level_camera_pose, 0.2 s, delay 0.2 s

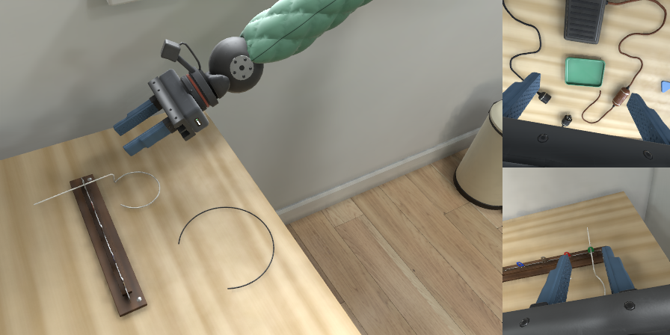R -162 535 539, -80 40 -43, -48 -1 88, 40. L 27 386 -109, 0 100 0, -40 0 92, 110. Camera 1416, 5 74 67, 100 -7 0
R460634385420540457452499588040 L507596223500600500460500592110

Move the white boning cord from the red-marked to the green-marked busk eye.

R465624388420540456452500588040
